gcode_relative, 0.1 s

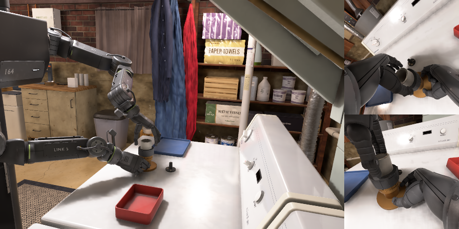R 522 80 18, 21 74 -64, 96 -27 1, 21, tips 14 16 104, 13 63 105, 5 36 63, -8 34 55, -18 33 50. L 528 103 102, 0 0 -100, -98 -21 0, 63, tips 13 -4 106, 18 -79 106, 3 -80 105, -11 -80 102, -23 -80 90. Base. Camera 766 -728 424, -16 96 -23, 98 17 3

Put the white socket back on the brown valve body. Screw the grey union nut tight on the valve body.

T1 G91 G1 X0.0 Y0.0 Z0.0 A0.0 B0.0 C0.0 S22.9
T2 G91 G1 X-0.1 Y0.8 Z-4.1 A0.0 B0.0 C0.0 S54.1
T2 M100 (thumb) 0.0 -3.0 0.3
T2 M100 (index) 0.0 5.2 0.0
T2 M100 (middle) -0.3 -1.4 0.0
T2 M100 (little) -0.3 3.9 0.9
